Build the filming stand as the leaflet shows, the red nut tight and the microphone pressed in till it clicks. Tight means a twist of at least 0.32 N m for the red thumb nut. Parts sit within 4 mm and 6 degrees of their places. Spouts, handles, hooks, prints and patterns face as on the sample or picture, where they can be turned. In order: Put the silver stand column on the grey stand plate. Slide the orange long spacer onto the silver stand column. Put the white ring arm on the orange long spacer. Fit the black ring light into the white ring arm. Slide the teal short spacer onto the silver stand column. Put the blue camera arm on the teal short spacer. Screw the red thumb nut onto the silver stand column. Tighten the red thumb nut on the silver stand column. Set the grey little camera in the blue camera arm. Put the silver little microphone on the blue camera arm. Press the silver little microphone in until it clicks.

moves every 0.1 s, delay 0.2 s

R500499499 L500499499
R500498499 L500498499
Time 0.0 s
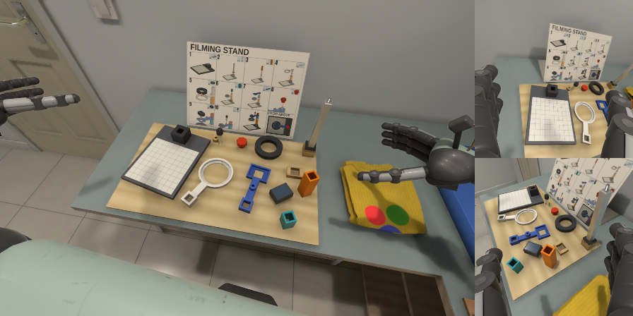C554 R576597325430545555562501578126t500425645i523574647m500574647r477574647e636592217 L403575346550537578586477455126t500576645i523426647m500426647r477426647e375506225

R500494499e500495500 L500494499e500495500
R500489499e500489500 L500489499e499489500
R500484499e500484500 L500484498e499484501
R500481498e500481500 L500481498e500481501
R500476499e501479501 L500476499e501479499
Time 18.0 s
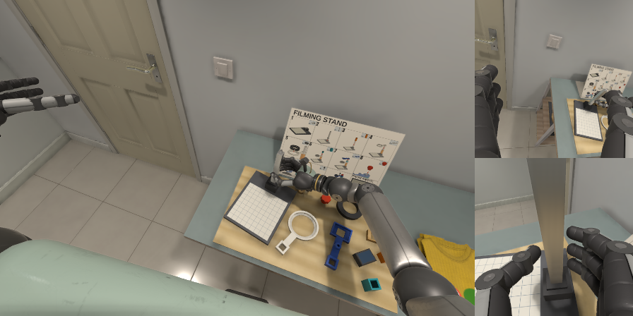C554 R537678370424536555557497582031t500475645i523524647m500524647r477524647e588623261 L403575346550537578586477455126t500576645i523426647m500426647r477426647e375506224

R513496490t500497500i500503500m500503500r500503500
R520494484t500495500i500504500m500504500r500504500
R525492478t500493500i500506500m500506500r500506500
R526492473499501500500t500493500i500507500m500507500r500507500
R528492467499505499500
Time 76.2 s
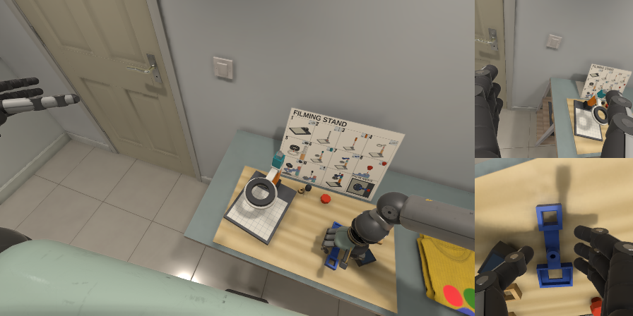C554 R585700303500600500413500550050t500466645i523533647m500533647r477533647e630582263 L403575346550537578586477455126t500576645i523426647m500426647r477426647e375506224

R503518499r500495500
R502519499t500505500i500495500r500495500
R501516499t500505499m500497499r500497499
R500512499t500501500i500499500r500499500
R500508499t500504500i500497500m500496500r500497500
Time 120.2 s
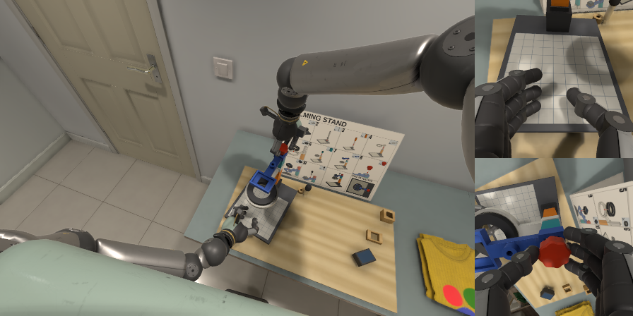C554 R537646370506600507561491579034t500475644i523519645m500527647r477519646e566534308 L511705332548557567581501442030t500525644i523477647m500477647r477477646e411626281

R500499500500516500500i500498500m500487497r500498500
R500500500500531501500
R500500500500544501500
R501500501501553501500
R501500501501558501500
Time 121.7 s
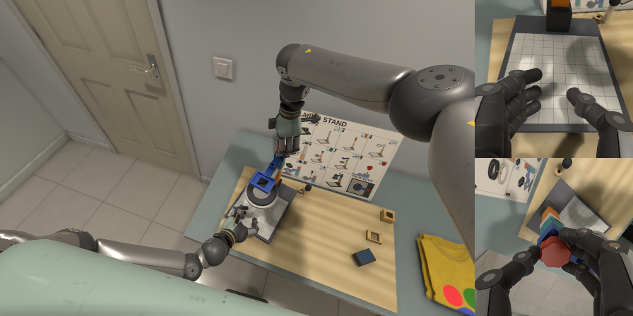C554 R537645370503600497498497400033t500476644i523515645m500527647r477515645e567551309 L511705332548557567581501442030t500525644i523477647m500477647r477477647e411626281

R501500499501556501500e512508499
R502501499501557501500
R501501499501557501500
R501500499501557501500
R501500499501555501500e511508497
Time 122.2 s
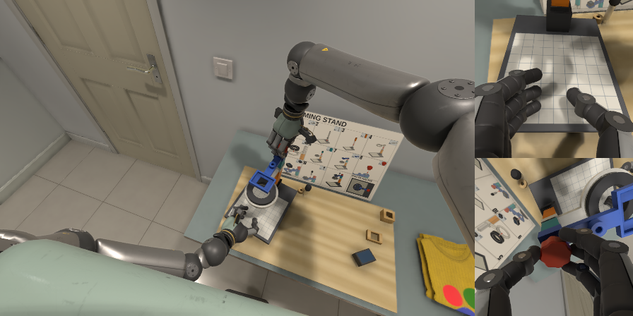C554 R537645370498600500411498454033t500476644i523515645m500527647r477515645e574557308 L511705332548557567581501442030t500525644i523477647m500477647r477477647e411626281

R500501499501555502500e510504498
R500500499501556501500
R500500499500555501500
R500501499501554501500e502507499
R500500500501555501500e500496501
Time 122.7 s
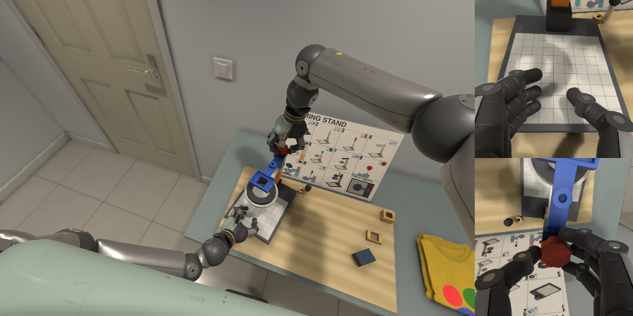C553 R537646369498600505416495554033t500476644i523515645m500527647r477515645e579561307 L511706332547557567581501442030t500525644i523477647m500477647r477477647e411626281

R499500500501555501500e497491501
R499500500501549501500m500485496r500499500e496488501
R499500500500541501500t500510497e493487502
R500500500500527501500t500505499m500493499e495488501
R500500500500512500500t500499500m500500501r500500499
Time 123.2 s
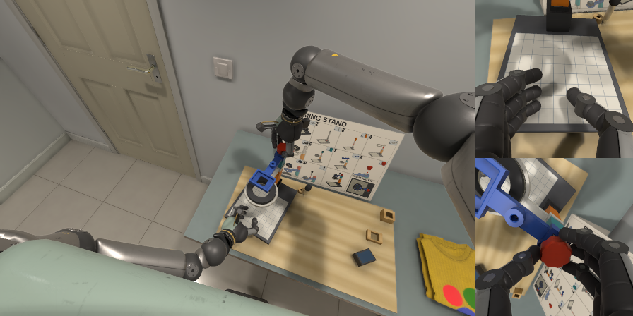C553 R537646369502600508497492600033t500476644i523515645m500527647r477515645e578556308 L511705332547557567581501442030t500525644i523477647m500477647r477477647e411626281

Ri500501500m500501500r500501500
Rt500499500
R501500500t500499500i500502500m500501499r500502500
Rt500498500i500503500m500501500r500502500
Rt500494500i500507501m500505500r500507501
Rt500491500i500514501m500508499r500514501
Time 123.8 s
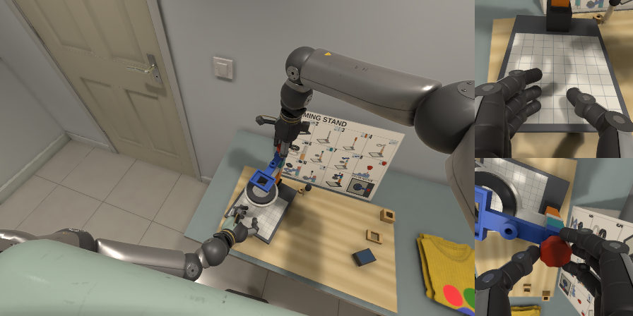C554 R537645369503600507514492599037t500474645i523516645m500529647r477517645e577554308 L511705332547557567581501442030t500525644i523477647m500477647r477477647e411626281

Ri500515501m500506499r500513501
Ri500511501m500502500r500510501
Rt500498500m500499500
Rm500498501
Rm500498500
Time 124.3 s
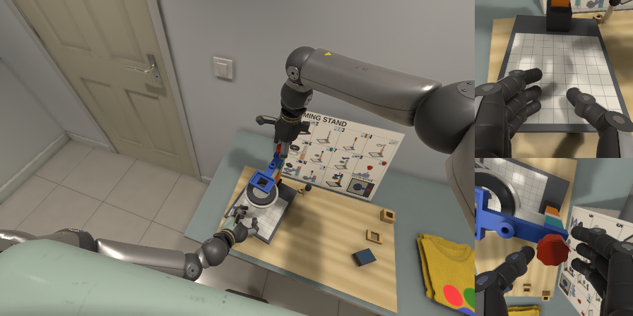C554 R537645369503600507514492599052t500466645i523532646m500535647r477531646e577554308 L511705332547557567581501442030t500525644i523477647m500477647r477477647e411626281

Rr500501500
R500500500500492500500
R500500500500478500500e502493500
R501499500500464500500 Lr500486503
R501499500499453499500
R501500500499448499500
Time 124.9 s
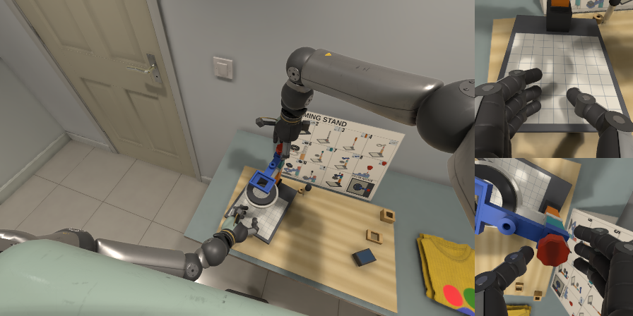C554 R537645369502600508492492599050t500466645i523533646m500533647r477533646e578552308 L511705332547557567581501442030t500525644i523477647m500477647r477477647e411626281

R499499500499446499500e496486501
R500500500499445499500
R500499501499445499500
R500500501499445499500 Lr500486504
R499500500500446499500e488485501
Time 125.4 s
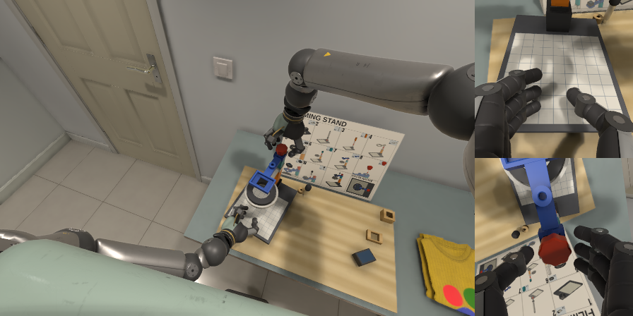C554 R537646369498600504412496547050t500466645i523533646m500533647r477533646e576546308 L511705332548557567581501442030t500525644i523477647m500477647r477477646e411626281

R500499501500446499500
R500499500499446499500e486495502
R500500500499446499500e489505502
R500501501499446499500e489507502
R500501500499445499500e489507502
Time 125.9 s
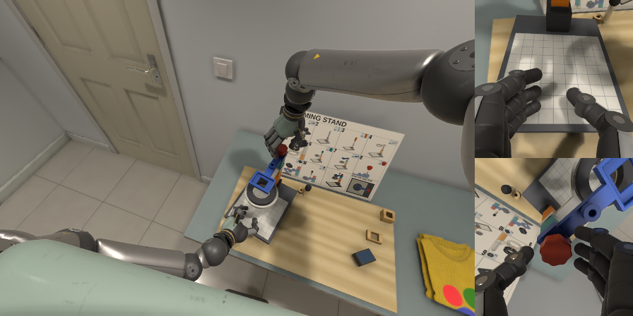C554 R537646370498600499414498449050t500466645i523533646m500533647r477533646e569542309 L511706332548557567581501442030t500525644i523477647m500477647r477477646e411626281

R500500500499447499500e490504502
R500500500499447499500e491503502
R500500500500446499500e491504500
R500500500500445498500e492502500
R500500500500446498500e494502500
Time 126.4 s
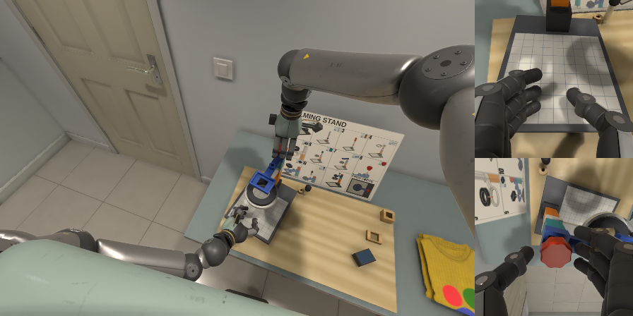C554 R537646370502600496500496400050t500466645i523533646m500533647r477533646e564544309 L511705332548557567581501442030t500525644i523477647m500477647r477477646e411626281

R499500499499446499500e499501501
R500500499499445499500e501498500
R500500499499445499500e502498500 Lr500486504
R500500499499446499500e503496499
R500500500499452499500t500503500i500497500m500496500r500497500e505496499
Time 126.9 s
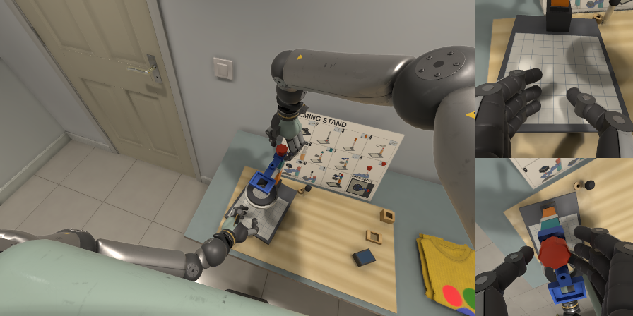C554 R537646370508600500586493450050t500466645i523533646m500533647r477533646e564543309 L511705332548557567581501442030t500525644i523477647m500477647r477477646e411625281

R500500499499460499500i500499500m500498500r500499500 Lr500487504
R500499500500475500500t500507499i500497500m500496499r500497500e502498500
R500500500500489500500t500502500m500498500
Rt500504500i500498500m500497500r500497500
Rt500499500m500500501r500499500
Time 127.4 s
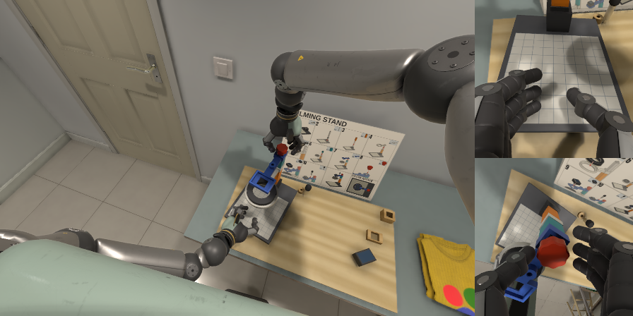C554 R537646370508600503598492518043t500469644i523531646m500530646r477531646e566541309 L511706332548557567581501442030t500525644i523477647m500477647r477477647e411626281

Ri500500501
Rt500502500i500497500m500497500r500497500
Rt500504500i500495500m500494499r500495500
Rt500504501i500495500m500494500
Rt500499501i500495500m500495500r500496500
Ri500495500m500501500r500496500 Lr500486503
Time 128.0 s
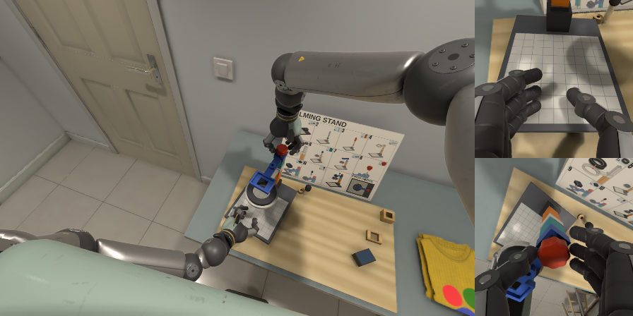C554 R537646370508600503598491518036t500472645i523526647m500526647r477525646e566542309 L511706332547557567581501442030t500525644i523477647m500477647r477477647e411626281

Ri500495500m500501500r500496500
Rt500505499i500499500m500497499r500499500
Rt500511497i500498499m500493498r500498499
Rt500515496i500496499m500491498r500496499
Ri500496498m500491498
Ri500496499m500489498r500496499
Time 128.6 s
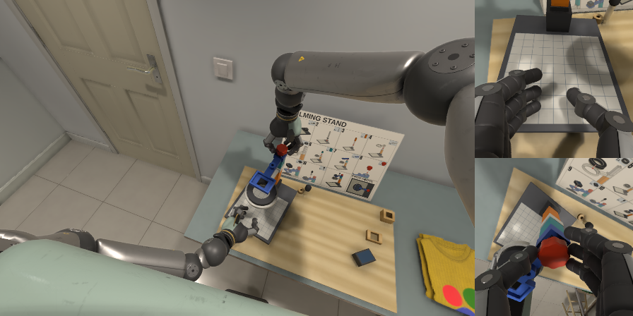C554 R537646370508600503598492518034t500473645i523521646m500525647r477521646e566542309 L511706332548557567581501442030t500525644i523477647m500477647r477477646e411626281

Rt500512497m500487497
R501499500500509500500r500496499
R501499500500522501500i500499500m500486497
R501500500501536501500
R501500500501547501500
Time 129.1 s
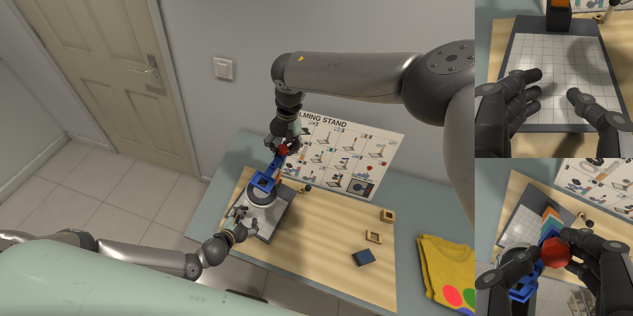C554 R537646370508600502600492502033t500475645i523516645m500526647r477519646e566543309 L511706332548557567581501442030t500525644i523477647m500477647r477477646e411626281

R501500500501553501500
R502500500500555501500
R501500500500555501500e497510500 Lr500487504
R501500500501555501500e500504500 Le500502500
R501500499501554501500e503503500
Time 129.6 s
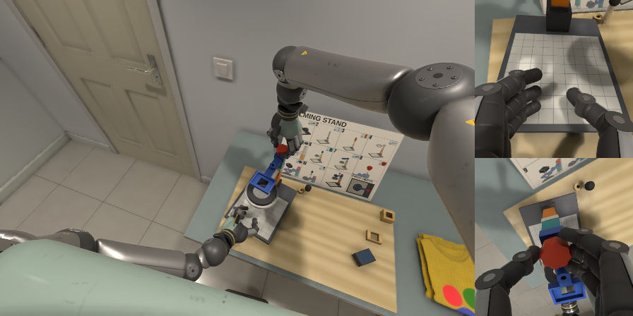C553 R537645370506600498559495419033t500475645i523516645m500526647r477519646e565548310 L511704332547557567581501442030t500525644i523477647m500477647r477477646e410625281

R502501500501555501500e503502499
R501500499501554501500e506502499
R501500499501555501500e510503500
R501500500501554501500e511502500
R501500500501554501500e511501499
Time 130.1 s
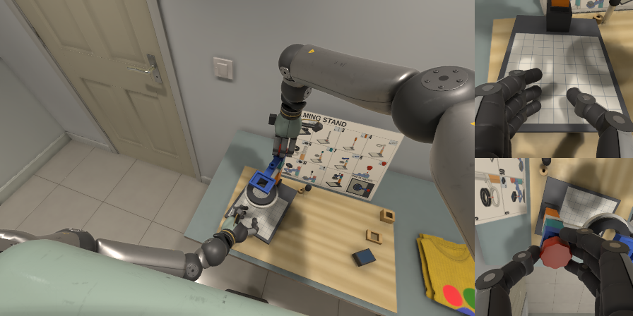C553 R537645370501600497460497408033t500475645i523516645m500526647r477519646e568550310 L511705332547557567581501442030t500525644i523477647m500477647r477477647e411626281

R501500500501554501500e512502499
R501500499501554502500e514500498
R501500499501554501500 Le501500499
R500500499501554501500e510502499
R500500499501555501500e508496498
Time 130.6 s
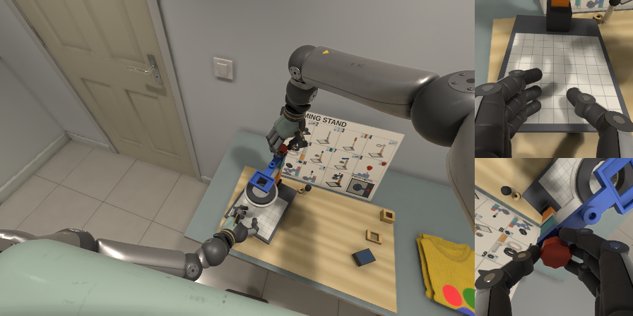C553 R537647370497600501401497486033t500475645i523516645m500526647r477519646e575553308 L511706332547557567581501442030t500525644i523477647m500477647r477477647e411626281

R500500500501555501500
R500500499501554501500e505502500
R500500499500554501500e499496500
R499500499500555501500
R499500500501554501500e497502502
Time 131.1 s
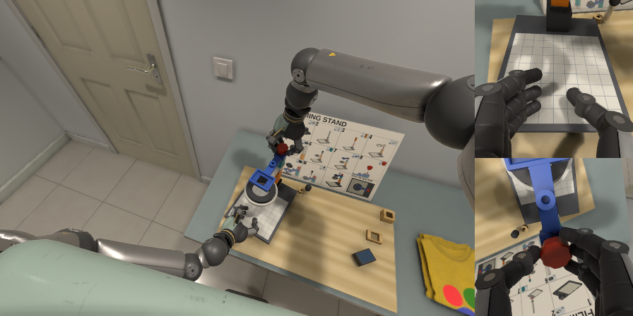C554 R537646369499600506438494578033t500475645i523516645m500526647r477519646e578551308 L511705332547557567581501442030t500525644i523477647m500477647r477477647e411626281

R500500500501549501500e496499501
R500500499501540501500t500511497m500486496r500497499 Lr500487503
R500500499500526501500t500505499m500493499r500499500
R501500500500512500500t500499500m500500501r500501500
Ri500501500m500501500
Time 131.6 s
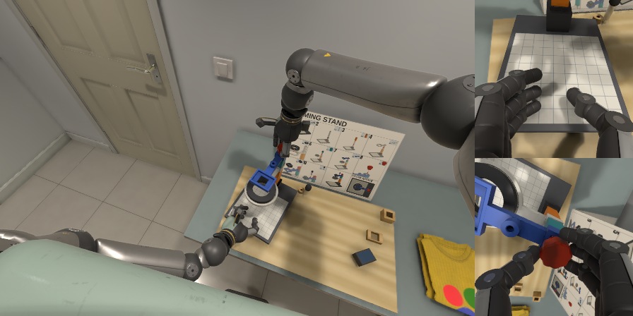C554 R537646369502600508512492599033t500475645i523516645m500526647r477519646e578552308 L511705332547557567581501442030t500525644i523477647m500477647r477477647e411626281

Rt500499500r500501500
Ri500502500m500501499r500501500
Rt500499500i500503500m500501500r500502500
Rt500495500i500507501m500505500r500506500
Rt500490499i500513501m500508499r500511500
Ri500513501m500506499
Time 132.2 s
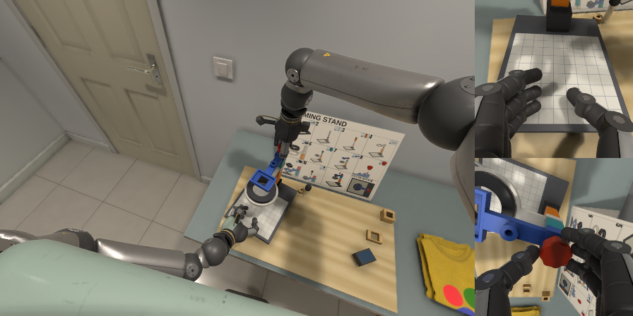C554 R537646369503600508515491599039t500472645i523519645m500530648r477522646e577553308 L511705332547557567581501442030t500525644i523477647m500477647r477477646e411626281

Rt500495500m500502499r500507501
Ri500505501m500499500
hold
Rt500501500i500502500r500501500
Ri500501500m500499500
R500500500499491500500
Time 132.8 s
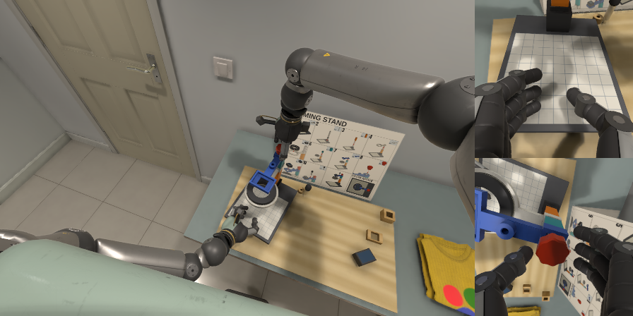C554 R537646369503600508515492599051t500465645i523532647m500534647r477532647e577553308 L511705332547557567581501442030t500525644i523477647m500477647r477477646e411626281

R500499500499477500500
R500499500500463499500
R501500499500452499500e502487499
R501500500499447499500
R501499500499445499500
